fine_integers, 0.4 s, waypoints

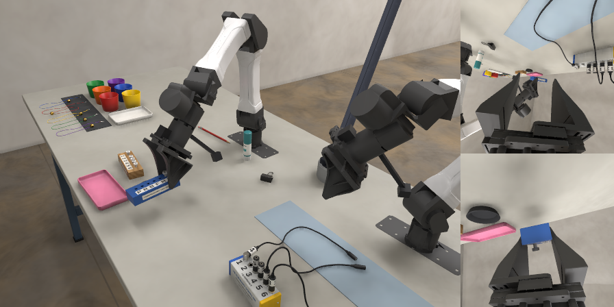R 453 -163 81, 68 7 -73, -1 100 9, 44. L 234 156 149, 37 -62 -69, 86 51 0, 62. Camera 800 547 601, -53 -69 -49, -80 61 0
45326,-16292,8149,285,23975,1148,4379,23388,15634,14895,11790,20779,-5089,6242

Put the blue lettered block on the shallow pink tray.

49478,-20393,8194,5978,23110,-974,3379,23412,15612,14910,11792,20773,-5090,6240
